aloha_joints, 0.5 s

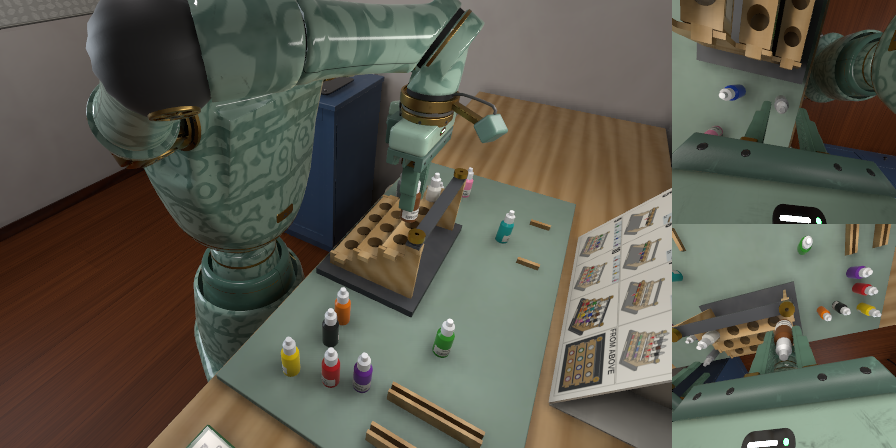R joints 138 25 -108 100 152 -101 99, 479 -92 1037, 0 -1 -100, 0 -100 1, 24. L joints 87 61 -65 139 130 -108 22, 364 182 929, 0 -24 -97, -100 0 0, 36. Torso joints 227. Base. Camera 621 -536 1347, -40 67 -63, 85 53 2
[1.514, 1.058, -1.143, 2.434, 2.269, -1.883, 0.391, 0.33, 2.404, 0.436, -1.888, 1.744, 2.646, -1.759, 1.729, 0.22, 0.227, 0.000, 0.000, 0.000]

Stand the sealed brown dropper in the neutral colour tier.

[1.514, 1.060, -1.142, 2.435, 2.269, -1.881, 0.390, 0.33, 2.314, 0.245, -1.885, 1.723, 2.528, -1.605, 1.817, 0.17, 0.227, 0.000, 0.000, 0.000]
